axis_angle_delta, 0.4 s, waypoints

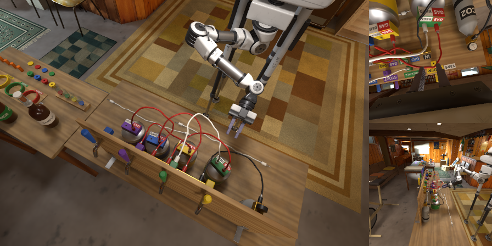R 776 75 366, 91 -2 -41, 2 100 -1, 28. Base. Camera 1186 5 1085, -44 -17 -88, -45 89 5

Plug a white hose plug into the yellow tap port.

position: -4.5 -1.9 4.4; rotation: 0.79 0.43 -0.44 27.2
base: 0.0 0.0 0.0
